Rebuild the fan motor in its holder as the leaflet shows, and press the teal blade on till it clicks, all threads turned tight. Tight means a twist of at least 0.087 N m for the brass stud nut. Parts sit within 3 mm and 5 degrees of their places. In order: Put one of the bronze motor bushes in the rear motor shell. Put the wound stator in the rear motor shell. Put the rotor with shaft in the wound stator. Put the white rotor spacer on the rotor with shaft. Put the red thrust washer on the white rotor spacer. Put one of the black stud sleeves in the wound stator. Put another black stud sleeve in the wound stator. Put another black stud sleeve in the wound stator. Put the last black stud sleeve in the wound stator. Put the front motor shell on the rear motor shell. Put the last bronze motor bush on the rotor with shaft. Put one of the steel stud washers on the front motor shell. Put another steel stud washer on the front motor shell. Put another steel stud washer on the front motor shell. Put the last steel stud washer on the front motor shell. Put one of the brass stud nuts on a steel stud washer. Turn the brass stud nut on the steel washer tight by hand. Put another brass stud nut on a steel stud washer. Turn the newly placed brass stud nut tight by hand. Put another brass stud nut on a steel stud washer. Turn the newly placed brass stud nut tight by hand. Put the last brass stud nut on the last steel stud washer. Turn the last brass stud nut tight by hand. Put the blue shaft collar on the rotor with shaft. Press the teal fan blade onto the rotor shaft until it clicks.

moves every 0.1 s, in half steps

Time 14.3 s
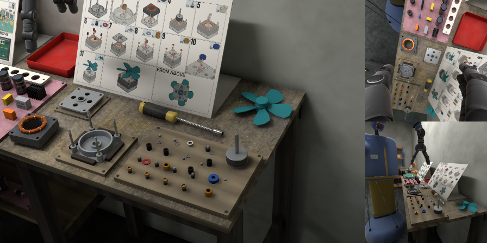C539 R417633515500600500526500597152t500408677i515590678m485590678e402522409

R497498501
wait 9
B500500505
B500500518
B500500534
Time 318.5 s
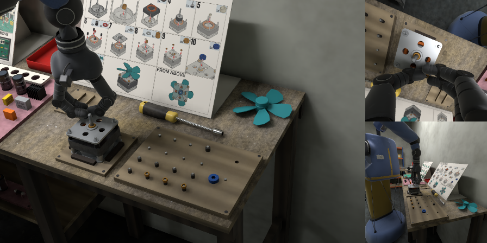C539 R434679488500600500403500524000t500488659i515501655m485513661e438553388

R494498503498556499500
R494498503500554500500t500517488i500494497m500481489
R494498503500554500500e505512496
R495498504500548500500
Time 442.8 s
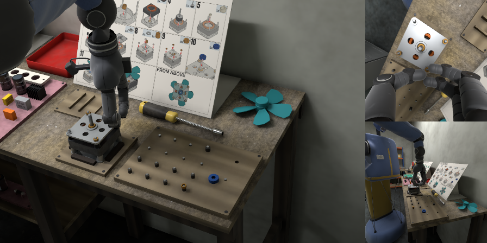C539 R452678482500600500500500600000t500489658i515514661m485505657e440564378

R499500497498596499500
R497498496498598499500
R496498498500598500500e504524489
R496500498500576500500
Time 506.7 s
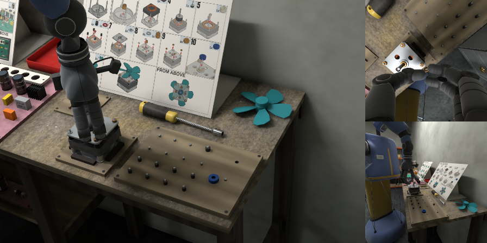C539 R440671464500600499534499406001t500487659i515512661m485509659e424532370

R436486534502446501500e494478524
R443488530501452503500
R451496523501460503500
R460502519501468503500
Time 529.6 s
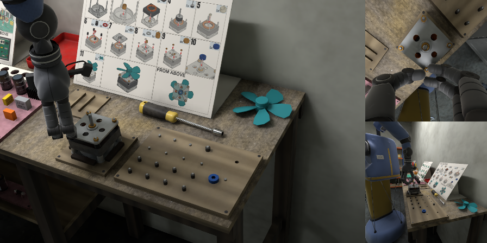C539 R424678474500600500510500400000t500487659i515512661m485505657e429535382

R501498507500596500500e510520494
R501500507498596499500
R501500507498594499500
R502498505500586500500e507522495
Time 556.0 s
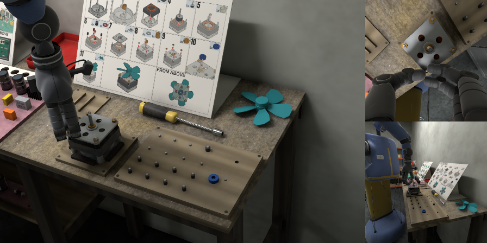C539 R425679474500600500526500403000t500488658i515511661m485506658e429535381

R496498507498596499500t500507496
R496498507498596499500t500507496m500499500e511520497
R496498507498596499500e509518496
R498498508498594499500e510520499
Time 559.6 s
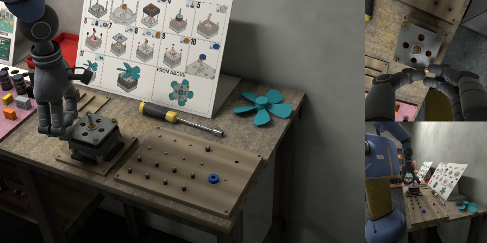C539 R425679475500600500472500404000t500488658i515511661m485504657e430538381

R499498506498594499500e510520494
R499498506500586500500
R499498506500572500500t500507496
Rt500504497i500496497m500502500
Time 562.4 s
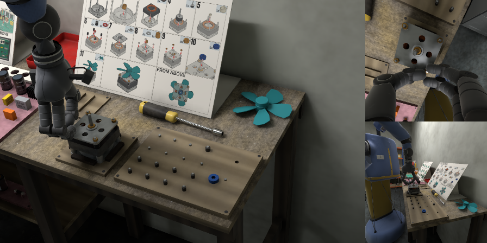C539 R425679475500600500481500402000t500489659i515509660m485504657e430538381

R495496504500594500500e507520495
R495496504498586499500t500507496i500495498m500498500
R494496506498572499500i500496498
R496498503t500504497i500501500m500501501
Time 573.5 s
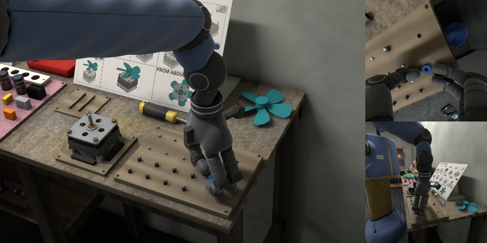C539 R503692444500600500549500413024t500476659i515523660m485522661e436559370

Rt500507500i500495500
Ri500495500m500494500
Rt500503500i500495500m500494500
Rt500502500i500495500m500494500
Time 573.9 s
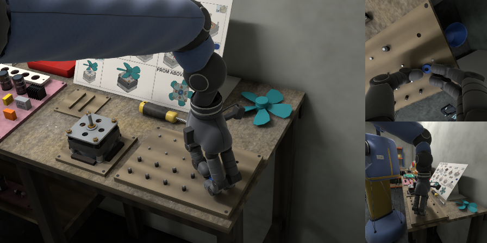C539 R503692444500600500549500413012t500482659i515518661m485516661e436559369

Rt500497500i500500499m500494500
Ri500500499m500494499
Rm500494499
R499498502t500502499i500498499m500499499
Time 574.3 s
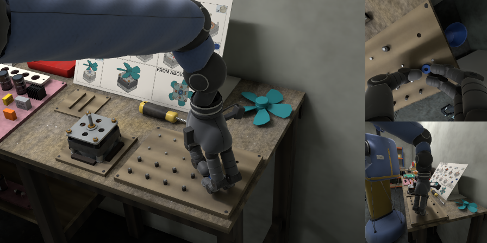C539 R503692444500600500549500413011t500480659i515518660m485510660e436559369

Rt500505498i500496499m500500499
Rt500506500i500495500m500498500
Rt500501500i500499500m500500501
Rt500502499i500498499m500499500
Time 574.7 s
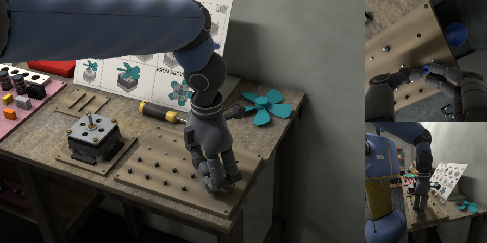C539 R503692444500600500549500413008t500482659i515517661m485508660e436559370

Rt500502498i500497497m500499499
Rt500504498i500496498m500497499
hold
hold
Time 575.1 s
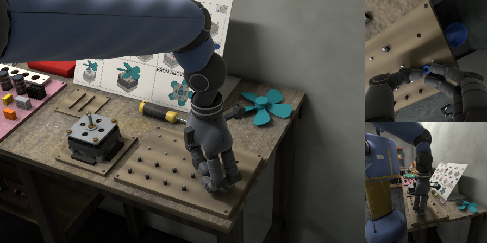C539 R503692444500600500549500413007t500482659i515517660m485506659e436559370

R496488503i500495498
R496476503
R491464504
R481458510
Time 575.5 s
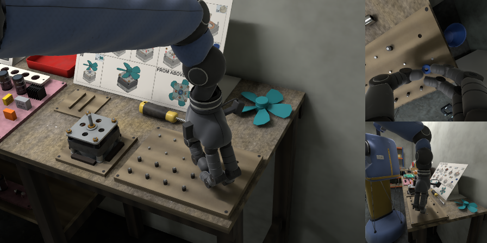C539 R502688444500600500549500413006t500483659i515518661m485505659e435556369

R456454522
R434454533
R416458541e486468497
R406462547499498502500
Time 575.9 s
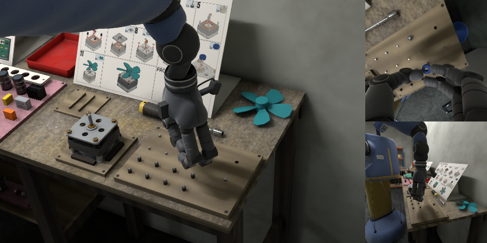C539 R492680449501600500549500413006t500483659i515518661m485505659e432549367

R403462549
R403464549
R402466547
R402466547
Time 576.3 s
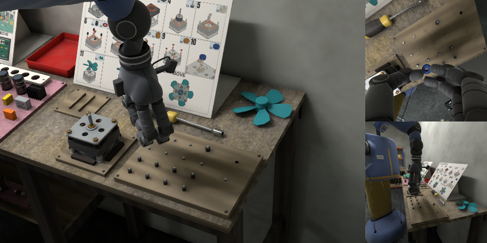C539 R468672460501600500550499413006t500483659i515518661m485505659e429543367

R403464548e491474513
R403464548e490472518
R409468546501498503500e495478518
R419472540
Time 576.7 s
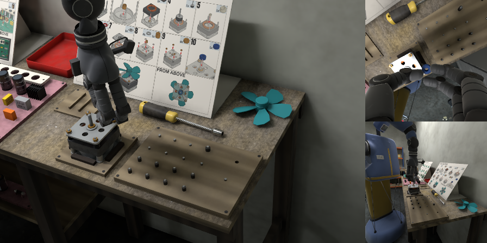C539 R448665469501600500550500414006t500483659i515518661m485505659e427537371

R432482533
R444492528
R458502523
R471510516
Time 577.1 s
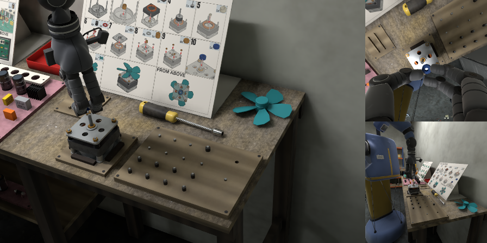C539 R436663475500600500551500414006t500483659i515518661m485505659e427535375

R484512509500500500500
R490512506
R494508503
R497506501
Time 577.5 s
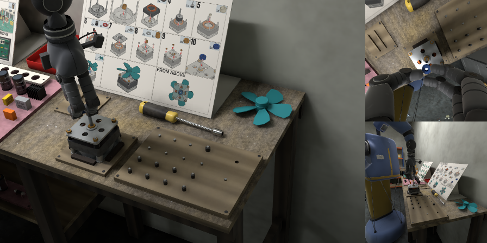C539 R434666476500600500551500414006t500483659i515518661m485505659e428537376

R499504502
hold
hold
R497498501
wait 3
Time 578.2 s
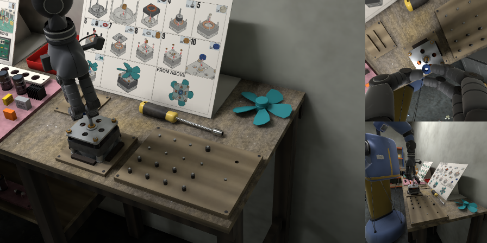C539 R434667476500600500551500414006t500483659i515518661m485505659e429537376

R500498504
R503498506
R506500506
R508500507t500502499i500494497
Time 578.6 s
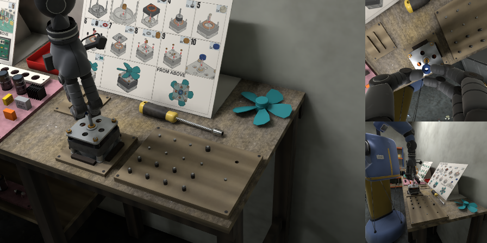C539 R435667476500600500551500414006t500483659i515518661m485505659e429538377

R505502507
R502504505
R499508502
R499508502
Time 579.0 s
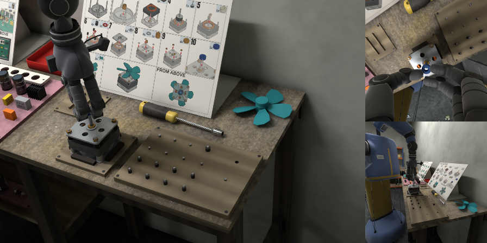C539 R436668477500600500551500414006t500482659i515517660m485505659e430539378

R499508502e502504501
R497508501
R496508503
R497508501
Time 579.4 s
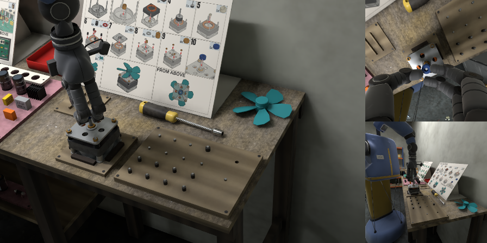C539 R436671477500600500551500414006t500482659i515517660m485505659e430540378

R499508502
R499508502
R497508501
R497508501
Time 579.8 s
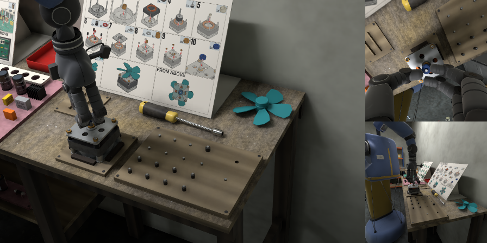C539 R436673477500600500551500414006t500482659i515517660m485505659e431541379

R497510501
R496510503
R496508503
R497508501
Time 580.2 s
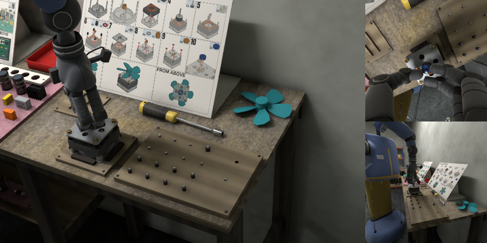C539 R436675477500600500551500414006t500482659i515517660m485505659e432543379

R497510501
R499510502
R498506504
R497496501
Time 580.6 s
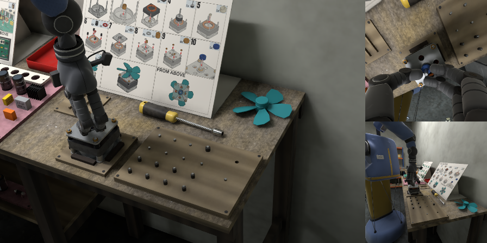C539 R436677477500600500551500414007t500482659i515517660m485505659e433544379

hold
hold
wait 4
Ri500497499
R498496504t500501500i500499500
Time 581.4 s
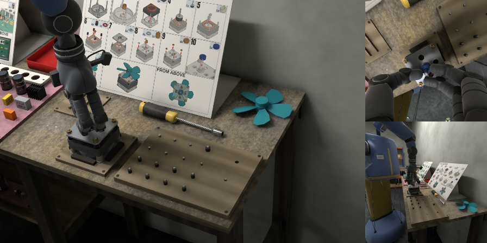C539 R436677477500600500551500414007t500482659i515517660m485505659e433544379

Rt500499500i500501500m500501500
Rt500497500i500502500m500503500
Rt500496500i500504500m500504500
Rt500494500i500506500m500508500
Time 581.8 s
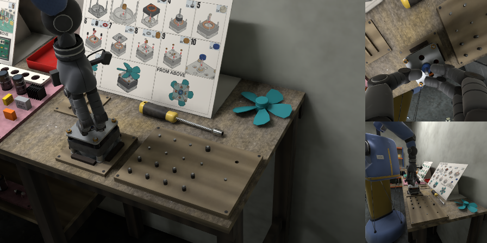C539 R436677477500600500551500414010t500480659i515518660m485507659e432544379

Rt500497500i500504500m500513501
Rt500499499i500501500
Rm500508501
R497494501
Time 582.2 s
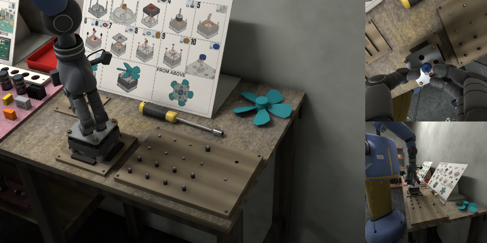C539 R436677477500600500551500414021t500477659i515522660m485519660e432544379

R497480501i500499500
R499462502
R504444502
R513436500t500496500i500504500m500504500
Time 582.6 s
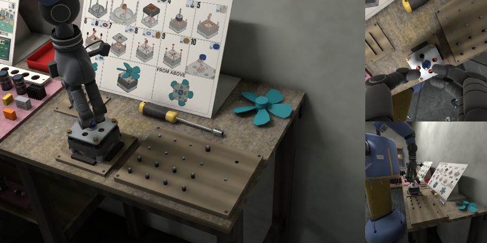C539 R436670477500600500551500414022t500477658i515521660m485521660e430540378

R544446499500504500500t500492500i500508500m500509500
R572464498499506502500i500508500m500508500e493488496
R594482494499506502500e501498507
R608492495498508499500e508508511
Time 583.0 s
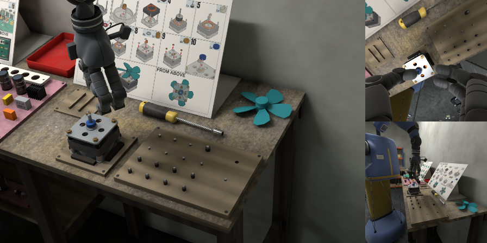C539 R451661476499600500548501412037t500469658i515529660m485529660e428536377

R611500497499508497500e514518517
R610502498499508497500e516518525
R610504503499508497500e519520536
R610504512499510497500e522522548
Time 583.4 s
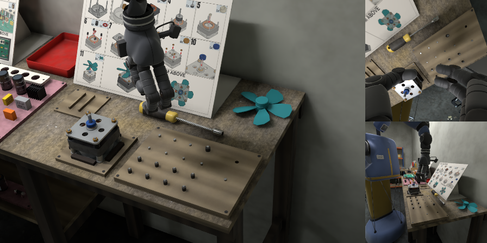C539 R472662476499600500543501410038t500469658i515530660m485529660e431539382

R608504523499510497500
R608502532499508497500
R603504540499508497500
R600502550500508496500
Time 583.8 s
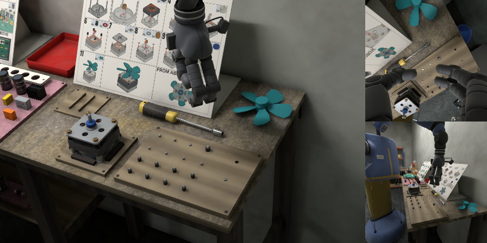C539 R499663482498600500536501407038t500469658i515530660m485529660e436545398

R595502559500508496500
R593504564499510497500
R590506569499510497500
R587512570498508495500
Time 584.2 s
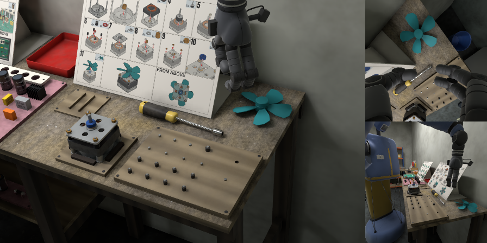C539 R520664495498600501529501404038t500469658i515530660m485529660e439554423

R577522564498506495500
R566534559499506497500
R547544544
R528550531500502496500
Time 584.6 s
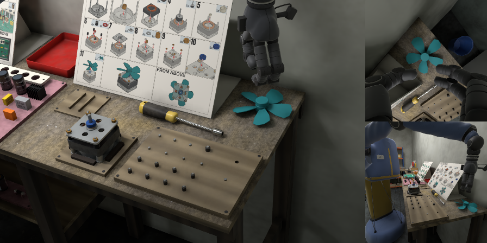C539 R534671507498600500525501403038t500469658i515530660m485529660e438571450

R515544515
R503536506
R497524501
R495518502
